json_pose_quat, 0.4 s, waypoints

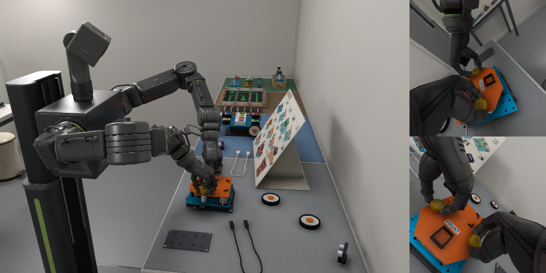R 448 -52 73, -1 1 -100, 100 7 -1, 20, tips 11 23 104, 20 56 105, 5 56 105, -8 34 48, -18 34 44. L 449 53 74, -1 1 -100, -27 96 2, 19, tips 13 -23 104, 20 -55 105, 5 -56 104, -8 -34 48, -18 -34 43. Base. Camera 606 -979 645, -15 91 -38, 99 16 -1
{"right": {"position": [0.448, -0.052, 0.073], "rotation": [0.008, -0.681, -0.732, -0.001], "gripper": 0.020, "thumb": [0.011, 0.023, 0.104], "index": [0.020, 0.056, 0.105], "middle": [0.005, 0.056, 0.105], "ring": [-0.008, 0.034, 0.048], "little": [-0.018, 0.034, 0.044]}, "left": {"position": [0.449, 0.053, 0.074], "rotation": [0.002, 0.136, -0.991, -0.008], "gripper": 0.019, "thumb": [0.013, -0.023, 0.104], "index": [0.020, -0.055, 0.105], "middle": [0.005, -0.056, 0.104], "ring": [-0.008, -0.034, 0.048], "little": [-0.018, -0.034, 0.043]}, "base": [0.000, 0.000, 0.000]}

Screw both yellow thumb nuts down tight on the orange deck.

{"right": {"position": [0.450, -0.050, 0.074], "rotation": [0.003, -0.869, -0.494, 0.002], "gripper": 0.018, "index": [0.020, 0.057, 0.105], "middle": [0.005, 0.055, 0.105], "ring": [-0.008, 0.034, 0.049], "little": [-0.018, 0.034, 0.043]}, "left": {"position": [0.449, 0.054, 0.074], "rotation": [0.003, -0.172, -0.985, 0.000], "gripper": 0.017, "index": [0.019, -0.055, 0.105], "middle": [0.005, -0.055, 0.105], "ring": [-0.007, -0.034, 0.048], "little": [-0.018, -0.034, 0.044]}}
